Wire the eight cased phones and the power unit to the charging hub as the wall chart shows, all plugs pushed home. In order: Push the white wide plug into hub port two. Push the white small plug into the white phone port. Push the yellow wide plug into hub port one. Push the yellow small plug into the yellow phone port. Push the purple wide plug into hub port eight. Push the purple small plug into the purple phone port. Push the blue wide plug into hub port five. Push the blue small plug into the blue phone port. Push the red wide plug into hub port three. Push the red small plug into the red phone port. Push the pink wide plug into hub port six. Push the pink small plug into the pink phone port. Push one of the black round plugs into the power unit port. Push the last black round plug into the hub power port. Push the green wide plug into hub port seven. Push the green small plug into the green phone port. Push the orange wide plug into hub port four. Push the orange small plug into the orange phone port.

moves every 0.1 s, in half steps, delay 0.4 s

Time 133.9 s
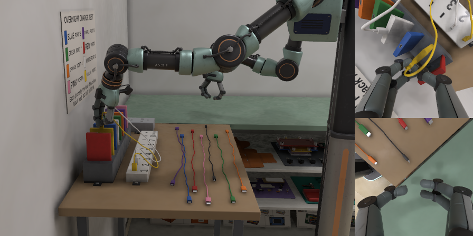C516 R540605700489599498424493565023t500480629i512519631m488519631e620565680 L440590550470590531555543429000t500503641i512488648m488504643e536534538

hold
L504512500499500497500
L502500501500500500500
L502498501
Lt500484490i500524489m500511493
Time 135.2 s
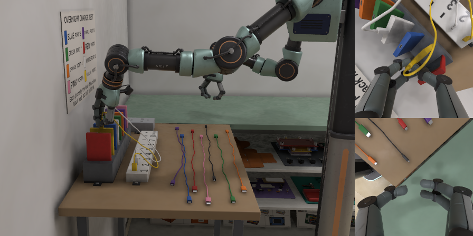C516 R539605700489599498424493565023t500480629i512519631m488519631e620565680 L440590550470590532555544429000t500504642i512485649m488502643e537535537

Lm500491502
hold
Li500501500
L503496499
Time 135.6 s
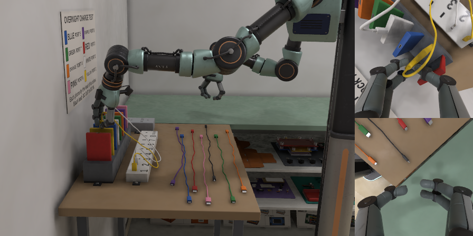C516 R539605700489599498424493565023t500480629i512519631m488519631e620565680 L440591550470590532555543429009t500512643i512481647m488491644e537535537

hold
L504496501
hold
hold
L507502498
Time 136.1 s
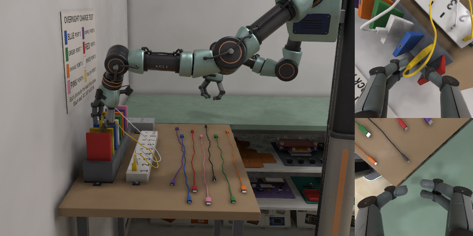C516 R539605700489599498424493565023t500480629i512519631m488519631e620565680 L440591550470590532555543429019t500519645i512481647m488483646e537535537

L511502494499500497500
L515480489
L518452488500500500500
L526442493
L540444503502502501500
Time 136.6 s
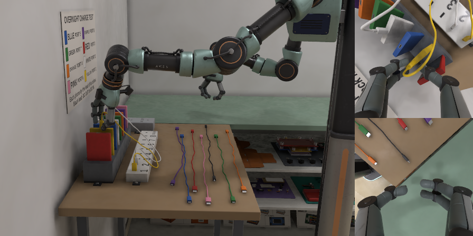C516 R539605700489599498424493565023t500480629i512519631m488519631e620565680 L440591550470590532555543429019t500519645i512482647m488483646e538535537

L560456521504504500500
L577470539505506498500
L584488554508506495500
L585504568511508494500
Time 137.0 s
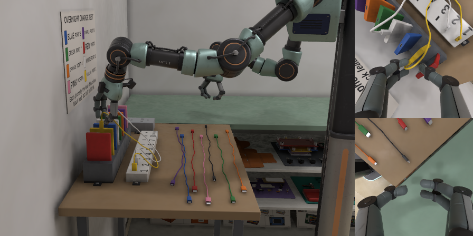C516 R539605700489599498424493565023t500480629i512519631m488519631e620565680 L444584548471590531555543429020t500519645i512481647m488483646e541536532

L581518574511510494500
L577528577512512492500
L575532578512512492500
L575530578512512492500
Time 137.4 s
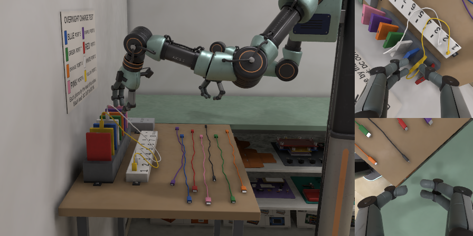C516 R539605700489599498424493565023t500480629i512519631m488519631e620565680 L459577555473590535554544428020t500519645i512481647m488483646e552542524

L574530576510512491500
L574530576509510493500
L574530576511510494500
L577532579512512492500
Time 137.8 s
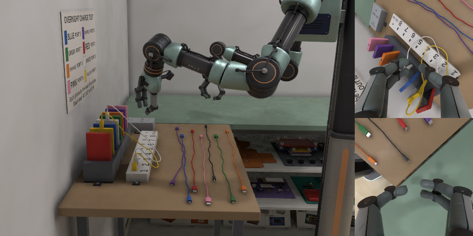C516 R539605700489599498424493565023t500480629i512519631m488519631e620565680 L476583571481588544550547428020t500519645i512481647m488483646e562550525

L574530576512512492500
L574530576511510494500
L571530573509510493500
L564528568509510493500
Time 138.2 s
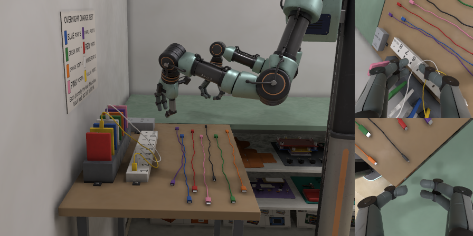C516 R539605700489599498424493565023t500480629i512519631m488519631e620565680 L492590588489585552547550428020t500519645i512481647m488483646e572557533

L551520552508508495500
L531512531505504498500
L516506515503502499500
hold
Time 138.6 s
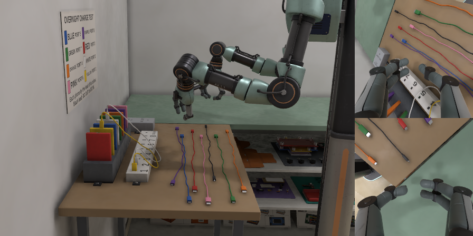C516 R539605700489599498424493565023t500480629i512519631m488519631e620565680 L508597604498581559544553428020t500519645i512481647m488483646e583564546

hold
hold
hold
hold
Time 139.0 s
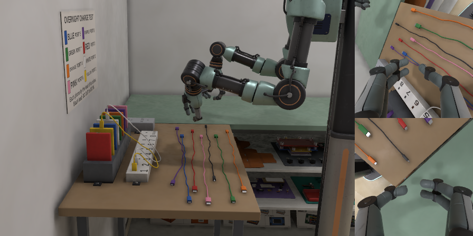C516 R539605700489599498424493565023t500480629i512519631m488519631e620565680 L515600613503578562543555429020t500519645i512481647m488483646e589565553

hold
L501500498
hold
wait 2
B499500505
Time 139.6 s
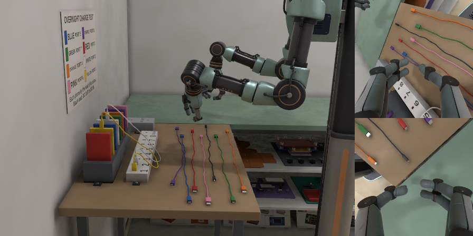C516 R539605700489599498424493565023t500480629i512519631m488519631e620565680 L515600613503578562543555428020t500519645i512481647m488483646e589565553

B496499519
B493498536
B491498547
B492499546
B494499533
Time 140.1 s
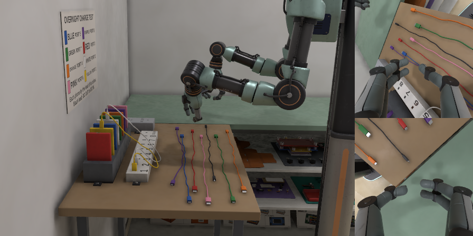C516 R539605699489599498424493564023t500480629i512519631m488519631e620565680 L515600612503578562543555429020t500519645i512481647m488483646e590565553

L500498500 B497499515
hold
hold
hold
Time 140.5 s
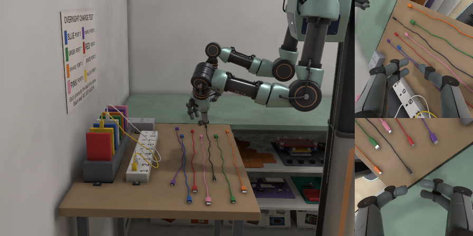C516 R532605687490599497416493554023t500480629i512519631m488519631e615565678 L520600598495578562552555434020t500519645i512481647m488483646e600565548

hold
hold
hold
hold
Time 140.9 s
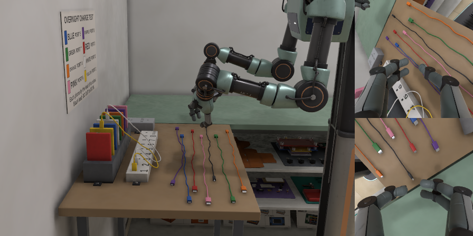C516 R531605685490599497415493552023t500480629i512519631m488519631e614565678 L521600595493578562553555436020t500519645i512481647m488483646e603565547

hold
hold
R484506496501496498500 L486492503503502499500
R465514491501492496500 L470486505
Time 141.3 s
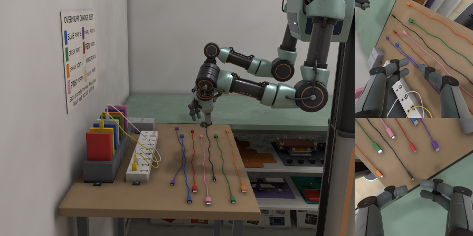C516 R531605685490599497415493552023t500480629i512519631m488519631e614565678 L521600595493578562553555436020t500519645i512481647m488483646e603565547

R444522485502488494500 L447480509505504498500
R426530482505484493500 L433474513508506497500
R421532482505482493500 L427472512510506497500
R421534482503482493500 L426472514510506497500
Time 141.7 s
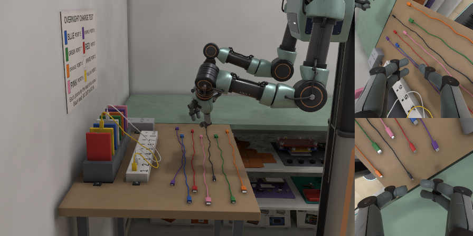C516 R530606685490599497414493551023t500480629i512519631m488519631e612565677 L520600595494578562553555436020t500519645i512481647m488483646e601565547

R434538483502486494500 L430470516510506497500
R445542487503488497500 L434470515508506497500
R463536490503492499500 L446474511505504498500
R477526493500496500500 L463482507505502498500
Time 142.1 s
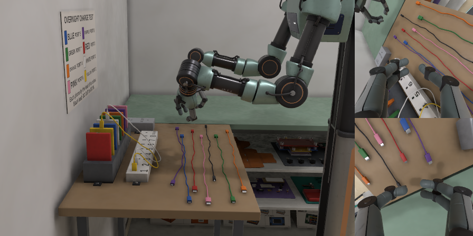C516 R515612681496600498409497541023t500480629i512519631m488519631e596561673 L506595598498575567552558437020t500519645i512481647m488483646e586562549

R493514497 L483490504
R500502500 L497494501
L504496500499500502500
L504498500
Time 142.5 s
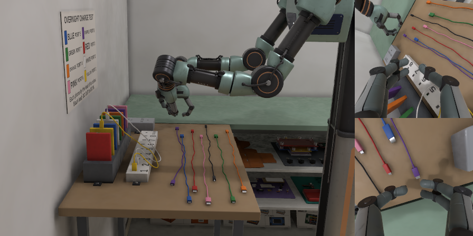C516 R502621679501600500405500533023t500480629i512519631m488519631e581553672 L491590601503571571551560438020t500519645i512481647m488483646e569555552

hold
hold
hold
L502498501
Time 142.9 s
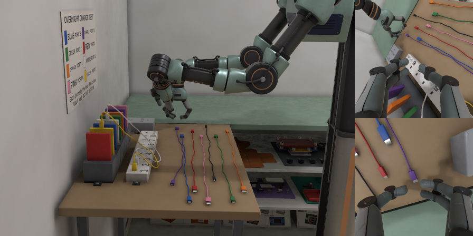C516 R500623678500600500405500532023t500480629i512519631m488519631e579552672 L489588602504569572551560439020t500519645i512481647m488483646e566553552

hold
hold
hold
hold
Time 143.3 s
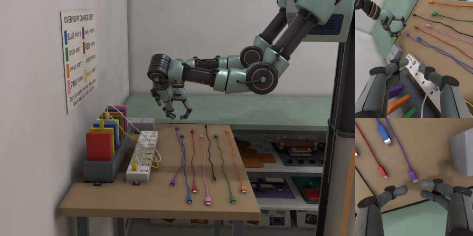C516 R500623678500600500405500532023t500480629i512519631m488519631e579552672 L489588602504570572551560439020t500519645i512481647m488483646e566553553

R502510501
R502522501
R504534501500502500500
R502540501
R502534501
R502524501
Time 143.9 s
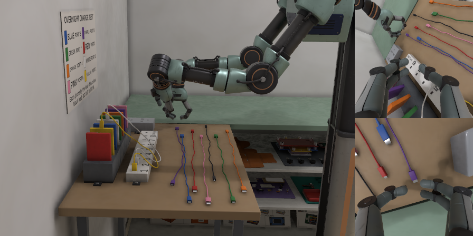C516 R500624678500600500405500532023t500480629i512519631m488519631e579552672 L489588602504570572551560439020t500519645i512481647m488483646e566553553

R502516501
R503510499
hold
hold
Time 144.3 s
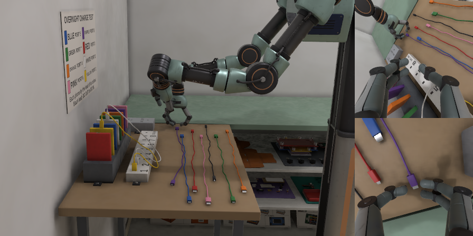C516 R500632678501600500406501533023t500480629i512519631m488519631e576550673 L489588602504570572551560439020t500519645i512481647m488483646e566553553

hold
hold
hold
hold
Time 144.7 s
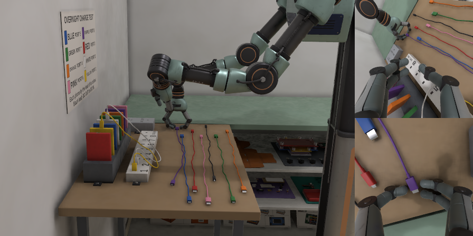C516 R500635678500600500406500533023t500480629i512519631m488519631e575549673 L489588602504570572551560439020t500519645i512481647m488483646e566553553

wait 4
R503500499
hold
R504500500t500504500i500495500m500495500
hold
Rt500504500i500495500m500495500
Rt500503500i500495500m500495500
Rt500503500i500495500m500495500
Rt500498500i500495500m500501500
Rt500501498i500499499m500499499
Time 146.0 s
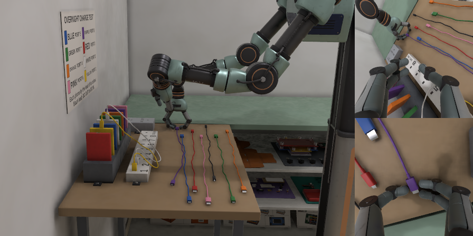C516 R500635678500600500406500533017t500482629i512516630m488516630e575549673 L489588602504570572551560439020t500519645i512481647m488483646e566553553

Rt500505496i500497497m500496497
Rt500509495i500495497m500493497
hold
Rt500508496i500494497
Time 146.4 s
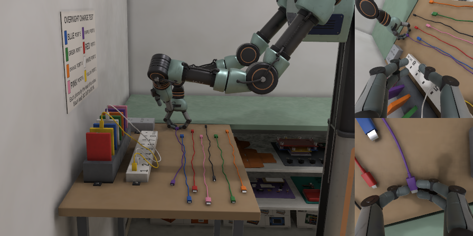C516 R500635678500600500406500533012t500484630i512512631m488513631e575549673 L489588602504570572551560439020t500519645i512481647m488483646e566553553

R502500501t500508496i500493497
hold
hold
hold
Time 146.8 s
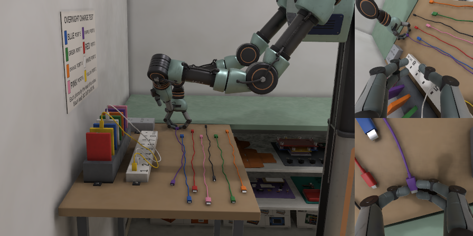C516 R500635678500600500406500533010t500484628i512512630m488511629e575549673 L489588602504570572551560439020t500519645i512481647m488483646e566553553

R503496499 L498498506
R503490499 L496500511
R501478496 L493500517
R500464489t500505498i500495498m500497500 L492500521
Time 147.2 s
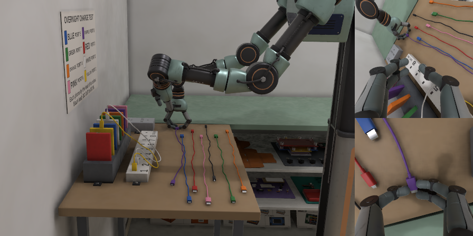C516 R500635678500600500406500533010t500485629i512512630m488511629e575549673 L489588602504570572551560439020t500519645i512481647m488483646e566553553

R497448475 L489498522
R495438464500502500500m500497499 L489500522
R492440454492504499500t500507497i500493497m500496498 L489500522
R489446446481506499500 L489500522
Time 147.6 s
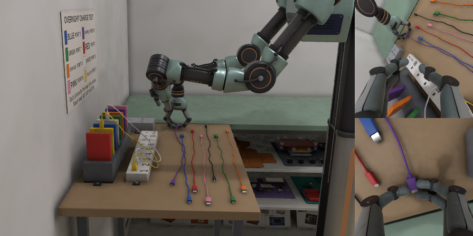C516 R500633678500600500406500533010t500485629i512512630m488511630e576550673 L487589604504569572551560439020t500519645i512481647m488483646e565552554

R488458444473506498500t500508496i500492496m500495497 L489502522
R488464442468508498500 L489500524
R489466440466510500500 L489500524
R488466442464510499500m500495498 L491500522
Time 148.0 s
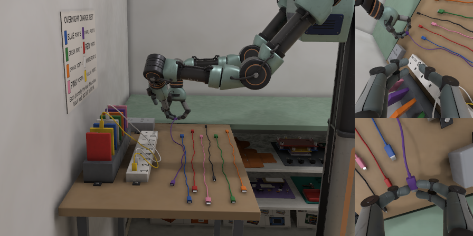C516 R498621669500600495406502535009t500485629i512512631m488511630e578551668 L484589609504569572551560439020t500519645i512481647m488483646e562550558

R489466440464510499500t500506497i500493497m500496499 L491500522
R491468441465510497500t500507496i500492496m500495498 L490500520
R489468440464508499500t500506497i500493497m500496498 L489500522
R488468442466508500500t500507496 L489500522
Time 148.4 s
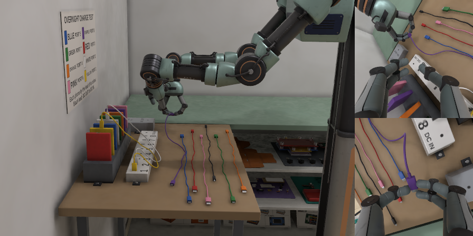C516 R495613655500596472409511539009t500485629i512512631m488511630e575549668 L481590614504569572551560439020t500519645i512481647m488483646e559548561

R491468441466510500500 L489500522
R490470443466510500500 L490500520
R493476452472508500500t500506497 L493498517
R496480466479506498500 L498498512
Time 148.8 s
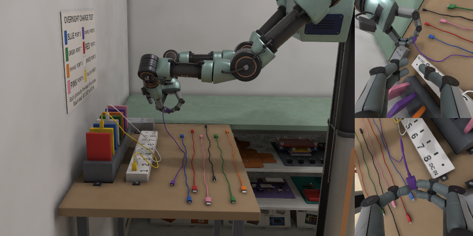C516 R492606642498585448412523541009t500485629i512512631m488511631e573547669 L479591619504569572551560439020t500519645i512481647m488483646e556544564

R498488482 L500498506
R502494494
R504496500499500502500
hold
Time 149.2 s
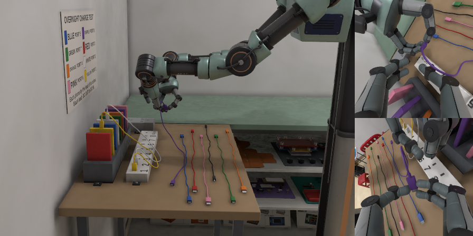C516 R489600630495572431414532540009t500485629i512512631m488510631e572546668 L476591623504570572551560439020t500519645i512481647m488483646e553541567

hold
R502498501
hold
hold
